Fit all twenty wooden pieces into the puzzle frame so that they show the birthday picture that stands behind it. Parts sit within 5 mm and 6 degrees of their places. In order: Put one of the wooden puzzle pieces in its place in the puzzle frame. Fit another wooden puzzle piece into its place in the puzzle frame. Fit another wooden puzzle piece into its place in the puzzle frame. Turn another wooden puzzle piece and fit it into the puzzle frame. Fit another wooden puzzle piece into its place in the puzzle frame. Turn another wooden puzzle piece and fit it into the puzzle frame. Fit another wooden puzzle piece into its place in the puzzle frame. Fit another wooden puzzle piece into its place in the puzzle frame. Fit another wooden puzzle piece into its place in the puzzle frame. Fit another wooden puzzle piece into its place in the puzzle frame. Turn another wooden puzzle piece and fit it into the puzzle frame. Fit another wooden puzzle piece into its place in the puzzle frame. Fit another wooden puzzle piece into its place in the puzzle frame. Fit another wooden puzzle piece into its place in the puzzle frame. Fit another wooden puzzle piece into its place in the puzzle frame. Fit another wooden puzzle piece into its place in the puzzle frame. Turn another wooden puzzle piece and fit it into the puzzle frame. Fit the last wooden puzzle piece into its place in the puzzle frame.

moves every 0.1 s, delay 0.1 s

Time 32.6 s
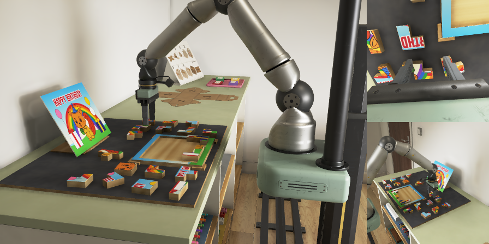C516 R466601604501600500476500403063e535493575

R474507516
R485506509
R493504504
R498503501
hold
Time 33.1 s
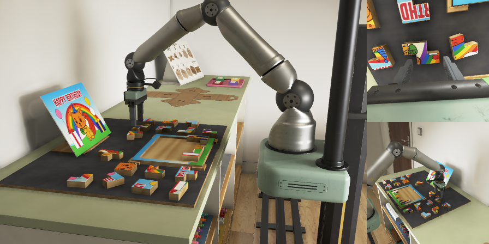C516 R458604609500600500475500403063e529499579

hold
hold
R500506500
R500513500
R500515500
R500512500
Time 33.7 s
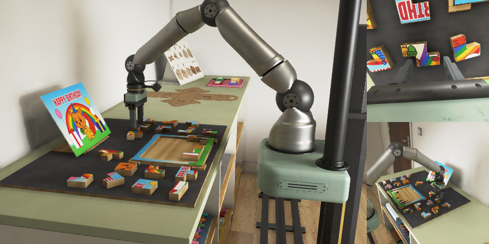C516 R458608609500600500475500403063e528500579

R499507500
hold
hold
R501499500500500500478
hold
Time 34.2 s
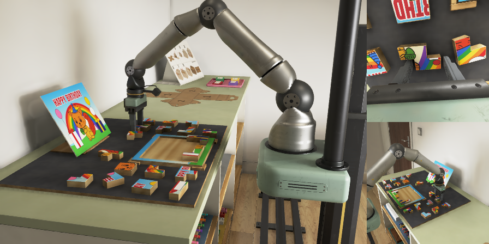C516 R458610609500600500475500403063e527501579

R500500500
hold
hold
hold
hold
hold
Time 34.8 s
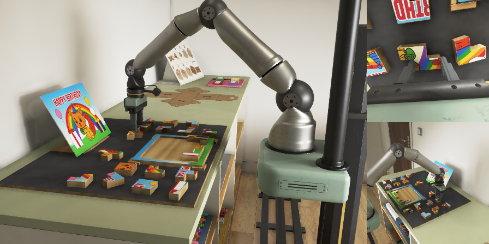C516 R458610609500600500475500403050e527501579

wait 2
R500492500
R500485499
R503480494
R507479487
R514482475
